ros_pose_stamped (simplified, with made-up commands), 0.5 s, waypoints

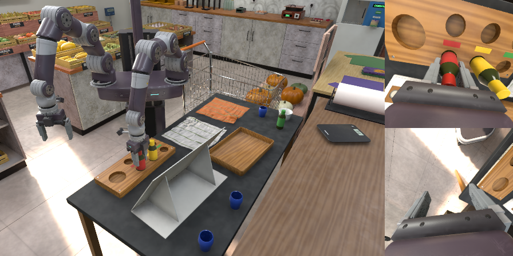R 382 -347 202, 0 0 -100, 0 100 0, 94. L 426 -7 80, -1 0 -100, -76 65 1, 42. Base. Camera 1352 101 836, -84 12 -54, 12 99 2
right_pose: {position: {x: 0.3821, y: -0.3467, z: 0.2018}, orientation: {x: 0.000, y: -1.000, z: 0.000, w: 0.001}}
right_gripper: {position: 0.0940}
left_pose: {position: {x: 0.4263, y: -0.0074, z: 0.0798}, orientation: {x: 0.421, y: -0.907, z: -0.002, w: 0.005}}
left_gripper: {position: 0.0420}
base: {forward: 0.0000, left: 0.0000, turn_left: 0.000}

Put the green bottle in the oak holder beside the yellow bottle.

right_pose: {position: {x: 0.3825, y: -0.3468, z: 0.2016}, orientation: {x: 0.000, y: -1.000, z: 0.001, w: 0.000}}
left_pose: {position: {x: 0.4265, y: -0.0081, z: 0.0805}, orientation: {x: 0.421, y: -0.907, z: -0.002, w: 0.005}}
left_gripper: {position: 0.0560}
base: {forward: 0.0000, left: -0.0002, turn_left: -0.001}
